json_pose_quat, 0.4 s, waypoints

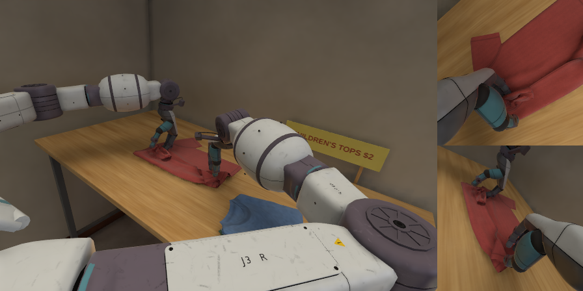R 783 -140 863, 0 0 -100, 81 59 0, 20, tips 21 38 153, 30 78 155, 5 78 154. L 811 155 846, -72 9 -69, -69 4 72, 47, tips 22 -25 153, 29 -91 154, 6 -95 154. Base. Camera 126 -459 1321, 81 38 -44, 47 -88 9
{"right": {"position": [0.783, -0.140, 0.863], "rotation": [0.002, 0.451, 0.893, 0.001], "gripper": 0.020, "thumb": [0.021, 0.038, 0.153], "index": [0.030, 0.078, 0.155], "middle": [0.005, 0.078, 0.154]}, "left": {"position": [0.811, 0.155, 0.846], "rotation": [0.252, 0.623, -0.677, -0.302], "gripper": 0.047, "thumb": [0.022, -0.025, 0.153], "index": [0.029, -0.091, 0.154], "middle": [0.006, -0.095, 0.154]}, "base": [0.000, 0.000, 0.000]}

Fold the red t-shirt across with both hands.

{"right": {"position": [0.777, -0.140, 0.857], "rotation": [0.001, 0.386, 0.922, 0.005], "index": [0.030, 0.079, 0.154]}, "left": {"position": [0.815, 0.155, 0.849], "rotation": [0.246, 0.625, -0.681, -0.290], "gripper": 0.050, "thumb": [0.021, -0.025, 0.153], "index": [0.030, -0.091, 0.154], "middle": [0.005, -0.101, 0.157]}}
